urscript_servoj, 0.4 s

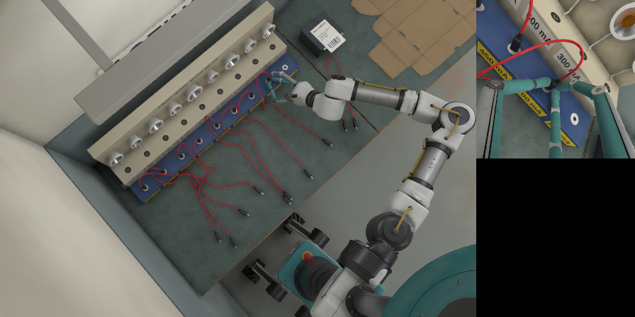R joints 94 88 -96 112 -133 33 -58, 659 -436 66, 83 -1 -55, 15 -96 24, 4, tips 0 -15 196, 0 4 198, -5 3 201. Torso joints 230. Base. Camera 382 68 1525, 12 -13 -98, -76 -64 0
servoj([1.6491, 1.5399, -1.6696, 1.9484, -2.3299, 0.5760, -1.0134])
rq_move(249)
set_thumb([0.000, -0.015, 0.196])
set_index([0.000, 0.004, 0.198])
set_middle([-0.005, 0.003, 0.201])
set_torso([0.230])
set_base([0.000, 0.000, 0.0000])

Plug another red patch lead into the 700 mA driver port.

servoj([1.6517, 1.5450, -1.6620, 1.9568, -2.3196, 0.5867, -1.0149])
rq_move(138)
set_thumb([0.000, 0.023, 0.178])
set_index([-0.050, -0.029, 0.158])
set_middle([0.051, -0.030, 0.156])
